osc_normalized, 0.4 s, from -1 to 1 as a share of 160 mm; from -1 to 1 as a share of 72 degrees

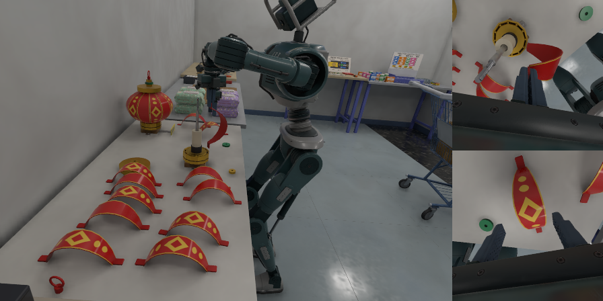R 373 -235 901, 0 5 -100, 30 -95 -5, 76. L 371 91 1030, 0 0 -100, -88 -48 0, 2. Base. Camera 331 1190 1319, -3 -91 -41, -100 0 8

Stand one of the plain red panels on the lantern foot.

[-0.012, -0.005, -0.090, -0.029, -0.006, 0.032, -0.38, 0.000, 0.000, 0.000, 0.000, 0.000, 0.000, 1.00, 0.000, 0.000, 0.000]
